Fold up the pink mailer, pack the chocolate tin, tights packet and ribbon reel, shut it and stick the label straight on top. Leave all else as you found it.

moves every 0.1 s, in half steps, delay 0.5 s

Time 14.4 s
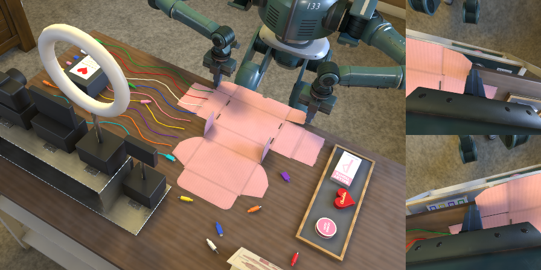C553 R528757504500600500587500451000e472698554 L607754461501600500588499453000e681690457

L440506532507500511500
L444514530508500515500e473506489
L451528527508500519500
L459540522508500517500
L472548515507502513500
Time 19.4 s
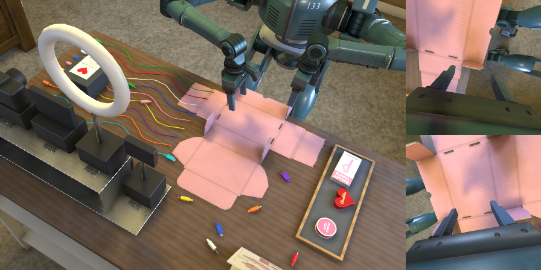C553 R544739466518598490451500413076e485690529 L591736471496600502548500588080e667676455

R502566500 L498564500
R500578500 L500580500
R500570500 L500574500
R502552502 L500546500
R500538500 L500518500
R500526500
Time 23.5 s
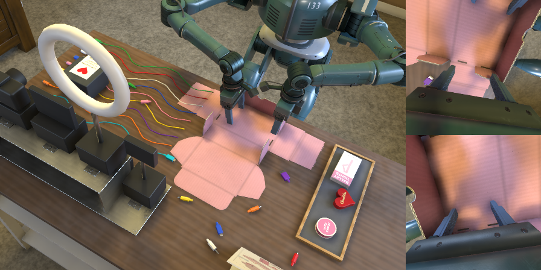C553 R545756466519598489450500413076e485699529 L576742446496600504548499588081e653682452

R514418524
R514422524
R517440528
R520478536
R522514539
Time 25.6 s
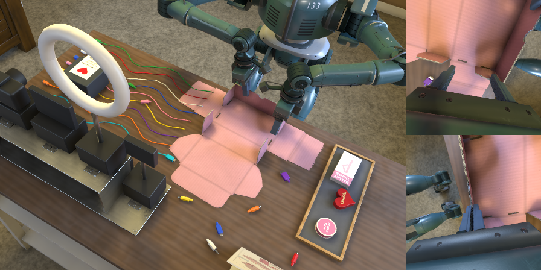C553 R553746482518598490451500413003e483692532 L576742445497600504548498588081e653681452

L455494419
L455504417
L465504436
L480502464
L492502485
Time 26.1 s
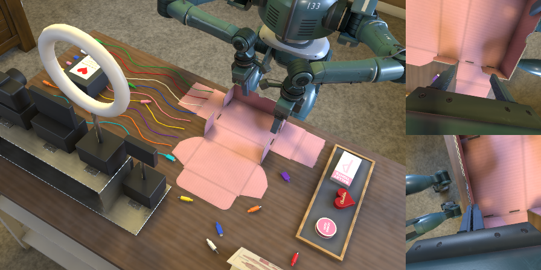C553 R553745482518598489452499412003e483692533 L572735438495600503548500588080e648679452

hold
hold
hold
hold
hold
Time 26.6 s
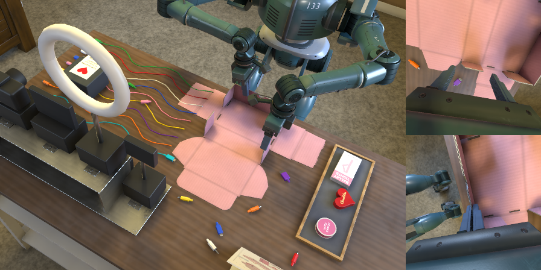C553 R553745482518598489452499412003e483692532 L565736425496600503548500588080e637681452

L502500502
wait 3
R500508500 L500534502500504500500
R500514500 L498566502500506500500
R500520500 L498584500
R500524500 L498576498500502500500e496530496
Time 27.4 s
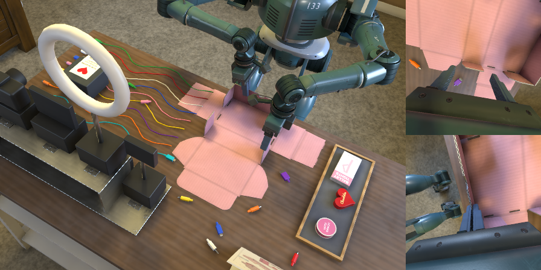C553 R553745482518598489452499412003e483692532 L565736425495600502548500588080e637681452

R500526500 L500550500e500518498
L502520500e504502500
Re500508500 L507504509e514496500
L512500519
L512492519
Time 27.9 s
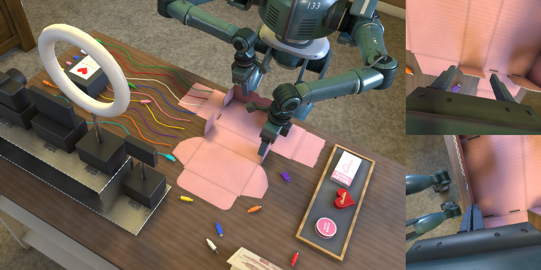C553 R553746482518598489452499412003e483692532 L565748426496600503550500587080e637688451

L508482519
L510470521
L513462528
L520462538
L525466549
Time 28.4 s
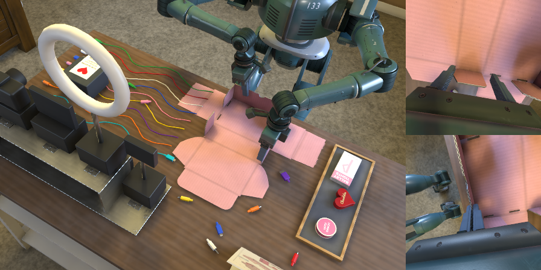C553 R553746482518598489453499412003e482692533 L566753427495600502550501586081e639688451

L528478555
L532490558
L534506558506500497500
L531514552
L526518541
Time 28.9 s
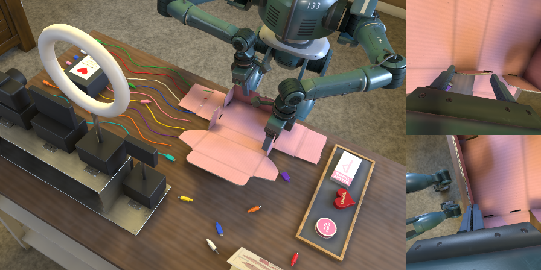C553 R553746482519598490454499411003e482692533 L569745432495600501550502587081e645683451

L519516528
L512518515
L505518507
hold
hold
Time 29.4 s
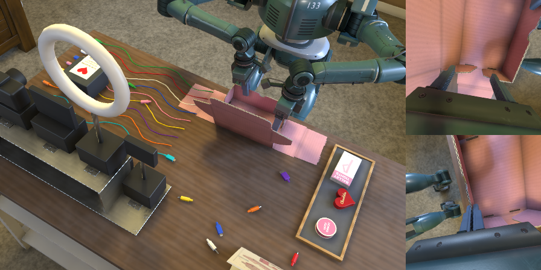C553 R553746482519598489454499411003e482692533 L576740446494600500550503586081e654680452

R498512498502506500513 L502526502504500496495
R498494498502504500500 L502534500
R496450498502500500500
R484414496500490502500 L502532500
R456434501499462506500
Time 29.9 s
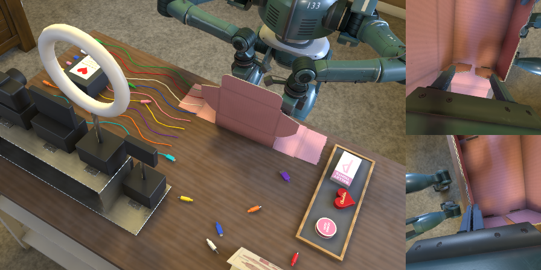C553 R553746483519598489454499411003e482692533 L579741449494600501550502586079e657681452

R427476508499434510500
R408500512499420510500
R404506514497418512500
R406504514497416512500e475504548
R406504512499416512500
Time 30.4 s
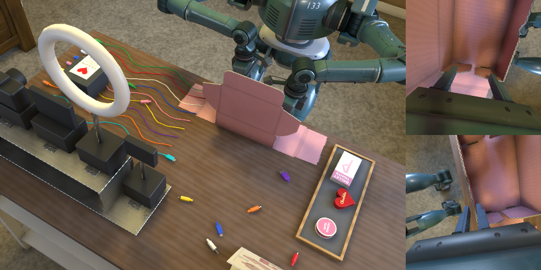C553 R552737483518598490456499410016e482688533 L579741449495600501550502586073e656681452

R404504510499416512500
R406506510497416512500
R406506510497416512500
R410512512499420512500
R415536519499446510500
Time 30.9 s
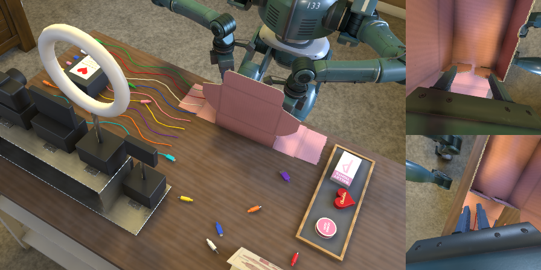C553 R531734486512599497520495402016e476689544 L579741449495600501550502586073e656681452

R427556524500472504500
R454548519500490502500
R479524506
hold
R498504498
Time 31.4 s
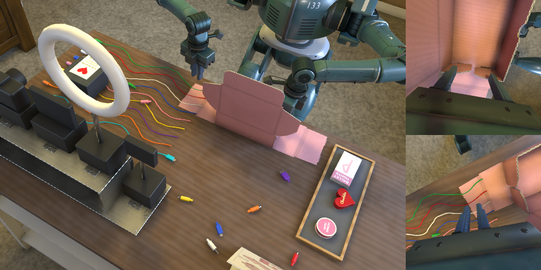C553 R507735489502600500581498441016e471691555 L579741449495600501550502586073e656681452

R498502498
hold
hold
hold
R500502496
